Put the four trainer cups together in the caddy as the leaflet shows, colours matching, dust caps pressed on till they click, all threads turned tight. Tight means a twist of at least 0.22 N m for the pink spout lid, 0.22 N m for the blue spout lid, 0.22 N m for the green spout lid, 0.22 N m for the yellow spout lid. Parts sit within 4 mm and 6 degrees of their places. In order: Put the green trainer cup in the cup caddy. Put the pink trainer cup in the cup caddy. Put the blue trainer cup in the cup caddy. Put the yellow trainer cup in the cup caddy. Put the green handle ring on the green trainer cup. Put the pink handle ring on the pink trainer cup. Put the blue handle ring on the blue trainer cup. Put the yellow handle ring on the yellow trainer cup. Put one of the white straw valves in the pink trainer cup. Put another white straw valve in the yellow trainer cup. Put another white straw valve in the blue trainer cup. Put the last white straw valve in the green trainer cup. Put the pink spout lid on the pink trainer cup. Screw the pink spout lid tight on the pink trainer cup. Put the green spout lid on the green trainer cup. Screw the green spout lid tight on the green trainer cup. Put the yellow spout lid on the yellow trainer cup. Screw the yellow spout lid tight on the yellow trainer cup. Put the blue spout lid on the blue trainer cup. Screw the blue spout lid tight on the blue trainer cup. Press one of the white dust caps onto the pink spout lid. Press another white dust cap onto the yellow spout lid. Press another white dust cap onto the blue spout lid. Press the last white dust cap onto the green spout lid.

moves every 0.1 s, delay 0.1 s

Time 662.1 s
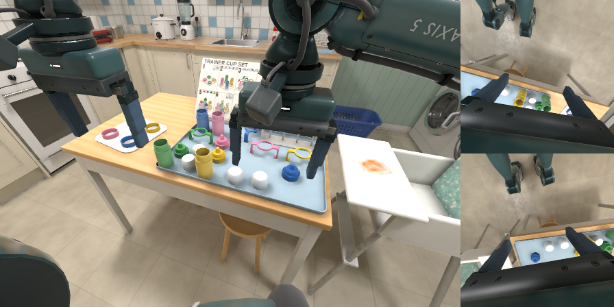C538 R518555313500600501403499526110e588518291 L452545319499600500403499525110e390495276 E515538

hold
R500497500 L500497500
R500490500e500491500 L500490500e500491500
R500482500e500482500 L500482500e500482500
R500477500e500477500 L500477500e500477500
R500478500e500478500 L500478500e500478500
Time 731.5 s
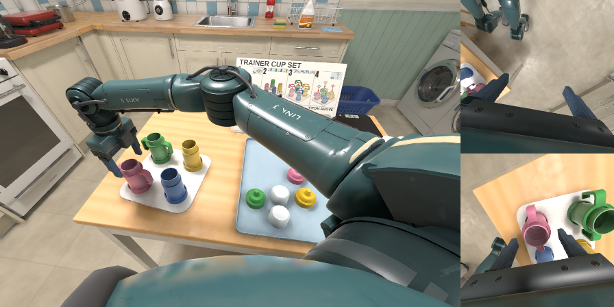C545 R427604347500600501527499596080e501542332 L394544236500600500415500447110e390515166 E468545

R557486512499494500500e558485529
R564492513499492499500
R567496513499491499500
R568496513499490500500
R568497513499488500500
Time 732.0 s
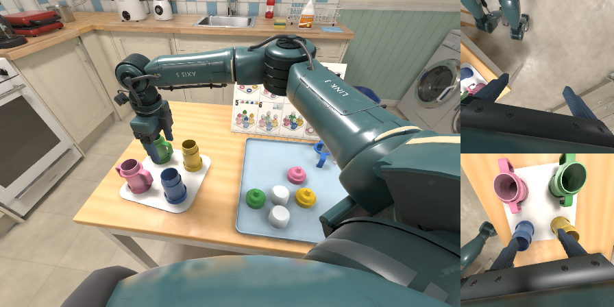C545 R459595354500600501513500599080e538535346 L394544236500600500415500447110e390515166 E468545

R567497513499487499500
R567498514499487499500
R567498514499487500500
R566497513500487500500
R566497513500487499500e557501480
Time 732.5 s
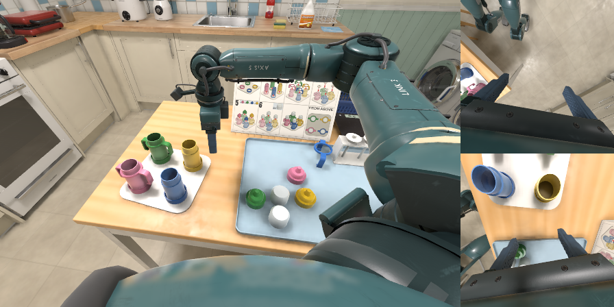C545 R491594360499600500492500600080e565536344 L394544236500600500415500447110e390515166 E468545

R565497513499486499500e551500477
R565497514499486499500
R566497514500487500500
R566497514500487500500
R566497514500488500500
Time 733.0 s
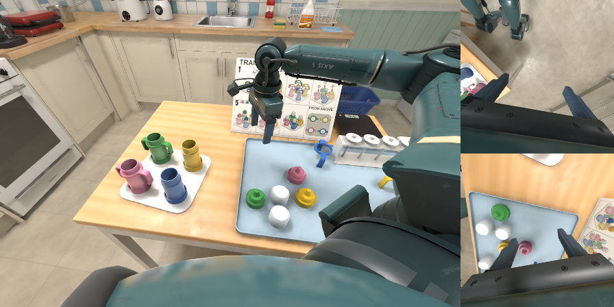C545 R527592368499600500468500595080e593538331 L394544236500600500415500447110e390515166 E468545

R565497514500488500500
R566497514500489499500
R566497514500490499500
R564499514500491500500
R563503514500492500500
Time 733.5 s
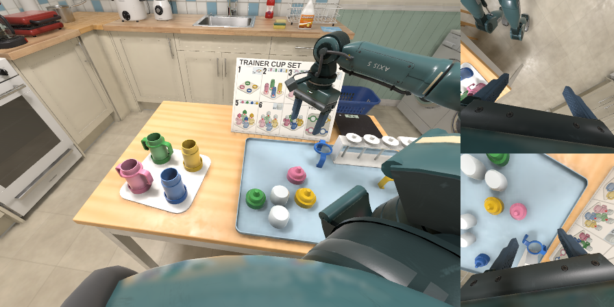C545 R566590376499600500448500585080e610541314 L394544236500600500415500447110e390515166 E468545

R552512511500495499500
R538520508501497499500
R521522504
R507518501
R500510500
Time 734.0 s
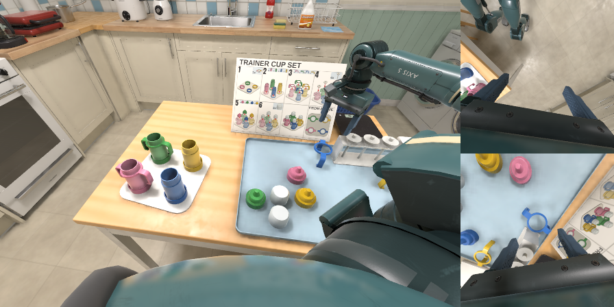C545 R586597380500600500442500581080e613542310 L394544236500600500415500447110e390515166 E468545

R499504500
hold
hold
hold
R499506500
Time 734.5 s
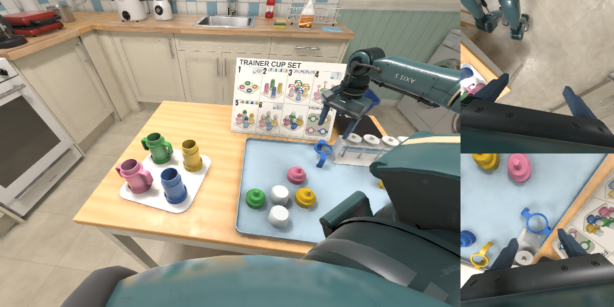C545 R586600380500600500442500581080e613542310 L394544236500600500415500447110e390515166 E468545

R498514500
R499526500
R500535500
R500540499
R500537499
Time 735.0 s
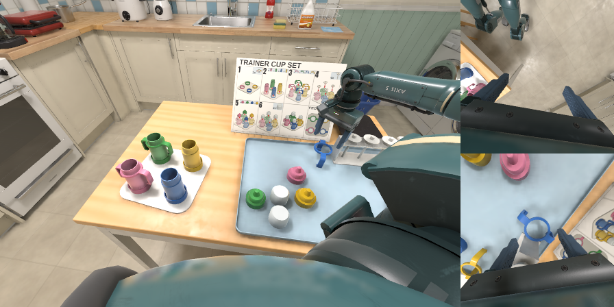C545 R586612380500600500442500581080e612542311 L394544236500600500415500447110e390515166 E468545

R501528500500500500500
R500519500
R500509500
hold
R500500500
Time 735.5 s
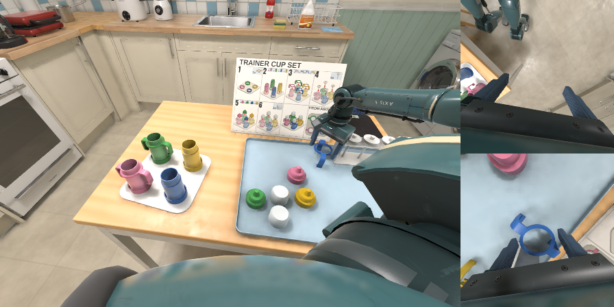C545 R586624380500600500441500581080e610543314 L394544236500600500415500447110e390515166 E468545

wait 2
R500500500500500500460
R500500500500500500460
R500500500500500500460
R500500500500500500460
R500500500500500500490
R500500500500500500490
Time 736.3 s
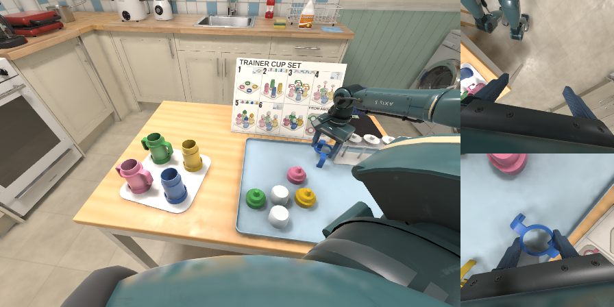C545 R586624380500600500441500581063e610543314 L394544236500600500415500447110e390515166 E468545

R500496500500500500490
R500488500
R496475501
R489461504500499500500
R476454509500496500500
R462455514499493500500
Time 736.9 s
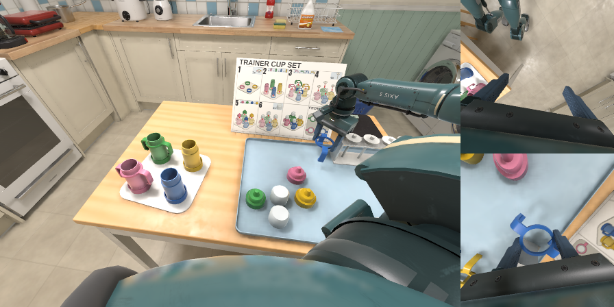C545 R584613381500600500441500581063e611542312 L394544236499600500415499447110e390515166 E468545

R450463517499489500500
R442472520500485500500
R439481521500482500500
R437488522500480500500e459494536 Le500500500
R436492520500479500500
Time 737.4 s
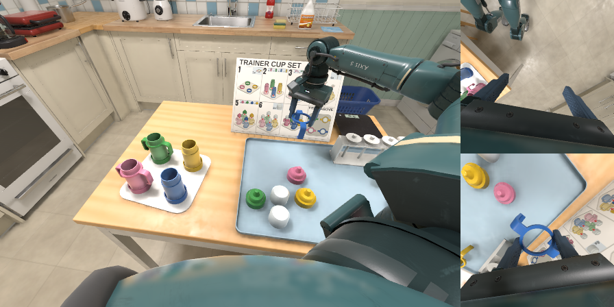C545 R554595391500600499422500563063e594541331 L394544236499600500415499447110e390515166 E468545

R435493518501478500500
R433495510501476500500
R433496501501475500500
R434496490500474501500
R438495480500474501500
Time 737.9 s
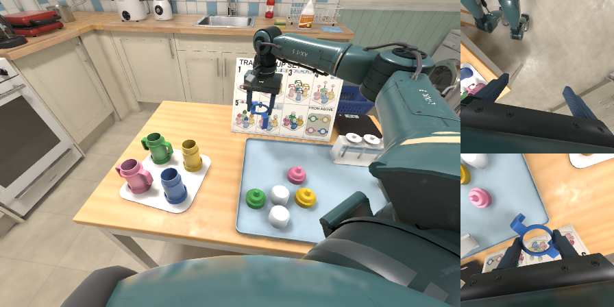C545 R519592396501600500403501524063e570539343 L394544236499600500415499447110e390515166 E468545

R440495471500475501500
R444495464500475500500e472495506
R448496459500476500500e475493504
R451496455500476500500
R454496452499478500500
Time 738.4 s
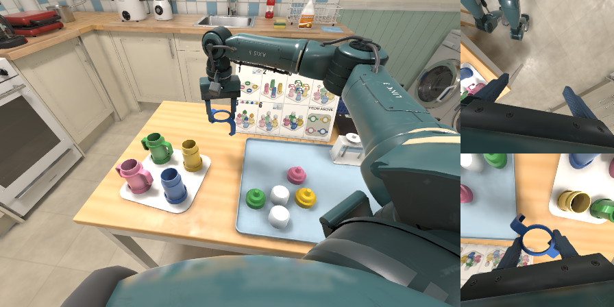C545 R491589380500600500402500481063e558537346 L394544236499600500415499447110e390515166 E468545

R455495448499479501500
R458497447499481501500
R460499446500482500500
R464504449500486500500
R468512455500490500500
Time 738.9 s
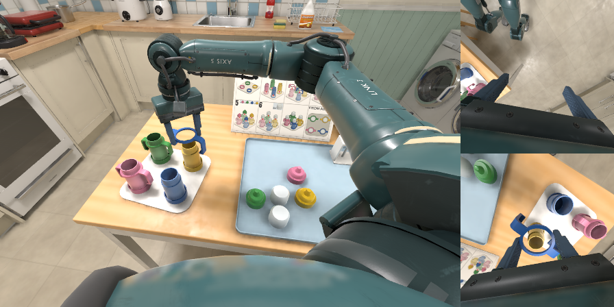C545 R465588350500600500417501444063e538537346 L394544236499600500415499447110e390515166 E468545

R478523469499494500500
R490533485
R497534496
R500527499
R500516500
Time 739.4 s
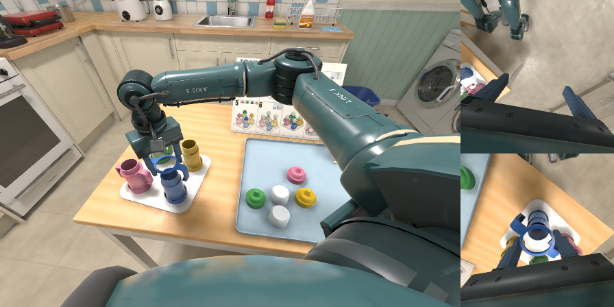C545 R457600338500600500422500438063e532542345 L394544236499600500415499447110e390515166 E468545

R500507500
hold
hold
hold
hold
R500506500e500499500
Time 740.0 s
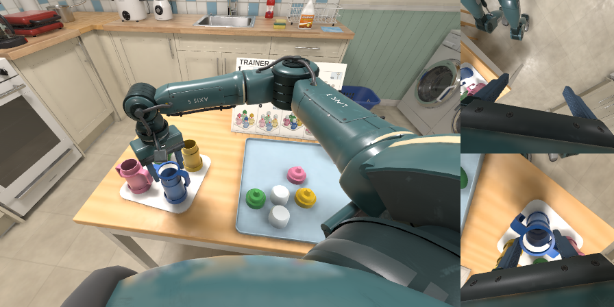C545 R457605338500600500421500438063e532545345 L394544236500600500415500447110e390515166 E468545

R500512499
R499516499
R500516499
R500515500
R500513500
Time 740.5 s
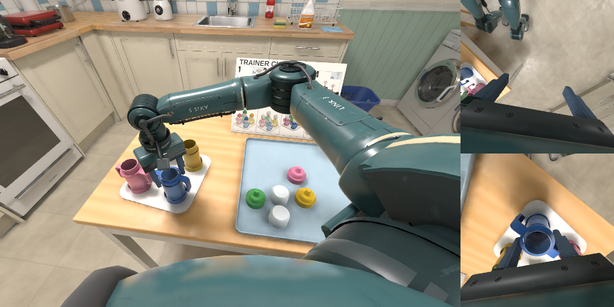C545 R457612338500600500421500438063e531547345 L394544236500600500415500447110e390515166 E468545

R500508500
hold
hold
R500502500500500500517
hold
hold
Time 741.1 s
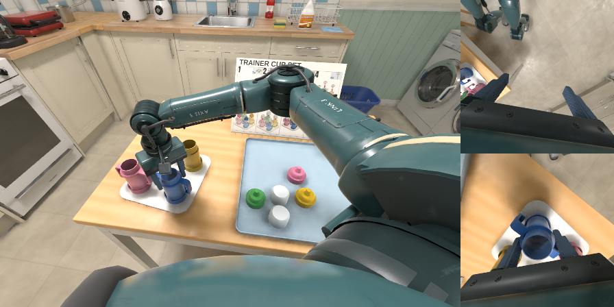C545 R457614338501600500421500438070e531548345 L394544236499600500415500447110e390515166 E468545

hold
hold
hold
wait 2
R500493500
R500484500
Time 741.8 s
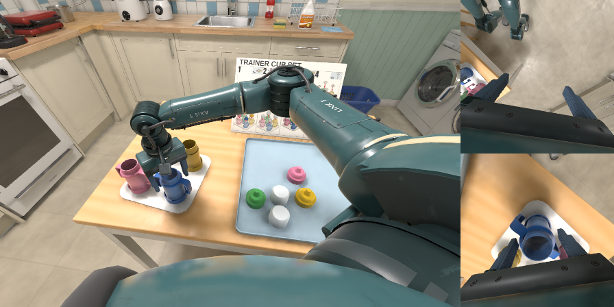C545 R457614338500600500421500438080e531548345 L394544236500600500415500447110e390515166 E468545

R502470500
R506461500
R521461501500503500500
R537467501500507500500
R552478502500512500500
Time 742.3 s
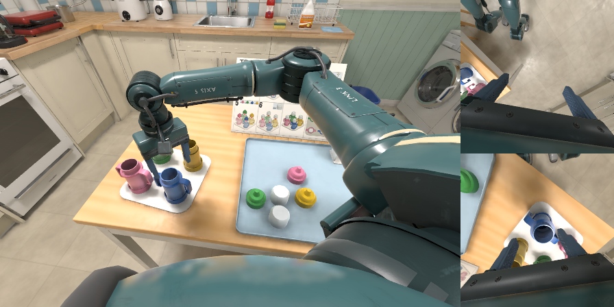C545 R466596338500600500419500442080e541540347 L394544236500600500415500447110e390515166 E468545

R560488502500516500500
R564497502499520499500
R566501502499523499500
R565504501499525499500
R564505501500526500500e564502474
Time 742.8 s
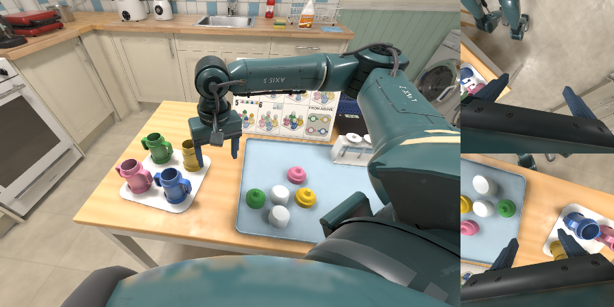C545 R496593340500600500404500471080e567539344 L394544236500600500415500447110e390515166 E468545

R564506502500527500500e563502467
R564505502499528499500e560503461
R565505502499530499500
R563505502500530499500
R564505502500531499500
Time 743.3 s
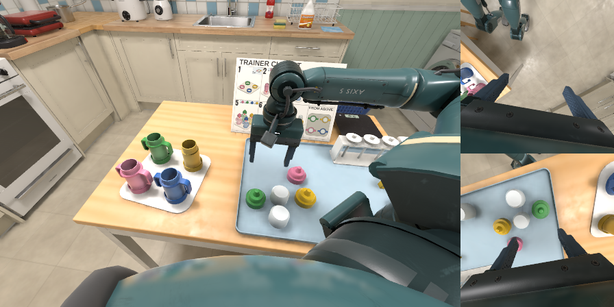C545 R533596341499600500404499528080e606541319 L394544236500600500415500447110e390515166 E468545

R563505502500531499500
R563505502499531500500
R564505503500531500500e524504442
R564505503500531499500e517504448
R563505502500530499500e512503453
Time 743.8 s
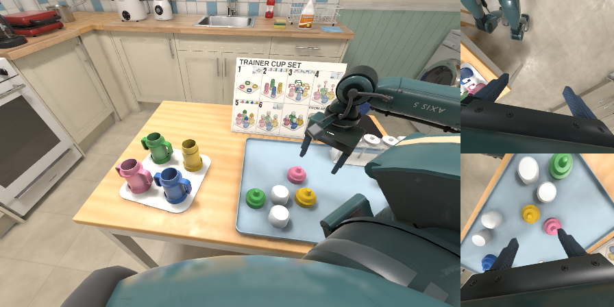C545 R568598342499600500435500576080e622543289 L394543236500600500415500447110e390515166 E468545

R564505503500529499500e508502458
R565506503500528499500
R563505503500526499500
R563505503500525499500e501501479
R564505503500524499500e500504485
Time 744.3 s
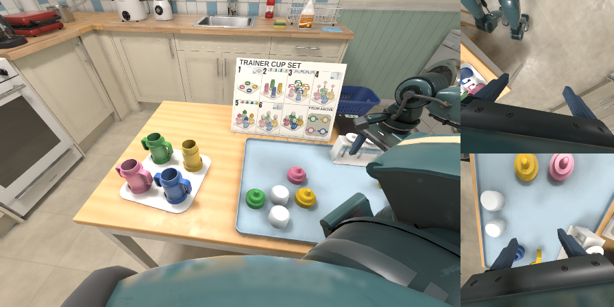C545 R602601343500600500481500598080e624543271 L394544236500600500415500447110e390515166 E468545

R563505503500521500500
R564508503500519500500
R561512503500516499500e500502502
R549519503500510499500e500504507
R535525502500505499500e500505509
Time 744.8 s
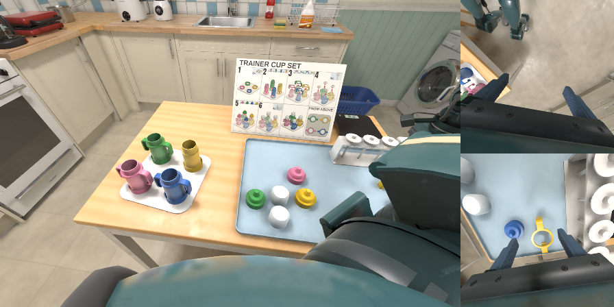C545 R634607344499600500513501599080e624544270 L394543236500600500415500447110e390515166 E468545

R519523501e499505505
R505517501
R500510502
hold
hold
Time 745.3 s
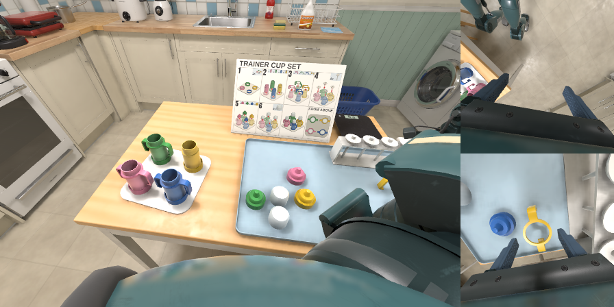C545 R639616345500600499514501599080e624547273 L394545236500600500415500447110e390516166 E468545

hold
hold
R499508500
R500516499501499500500
R500519500
R500518500500500500500
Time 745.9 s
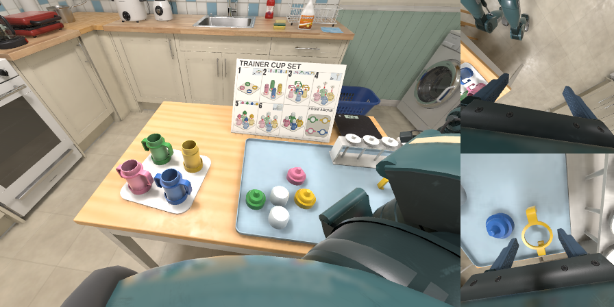C545 R639621345500600500513500599080e624548273 L394545236500600500415500447110e390516166 E468545

R500511500
R500504500
hold
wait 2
R500500500500500500460
R500500500500500500460
